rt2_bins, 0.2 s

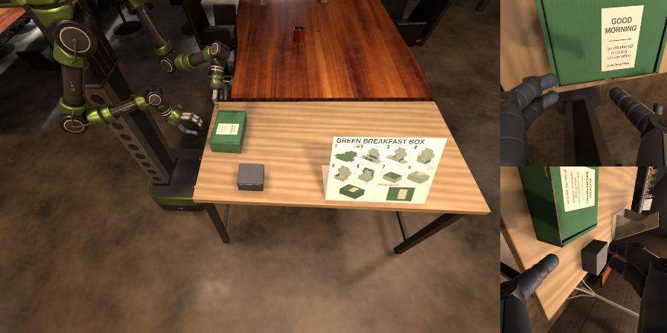R 357 -190 960, 85 -10 -53, 53 3 85, 59, tips 0 -39 145, 12 38 146, -12 38 147. L 456 -26 986, -2 -14 -99, -23 -96 14, 61, tips 0 40 146, 12 -39 147, -12 -38 147. Base. Camera 743 -996 1817, -10 56 -82, 99 7 -7

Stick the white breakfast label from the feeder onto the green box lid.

0 128 128 128 128 128 128 134 128 128 128 128 128 128 128 128 128 128 130 129 128 128 128 133 128 128 128 128 129 128 128 128 128 128 128 128
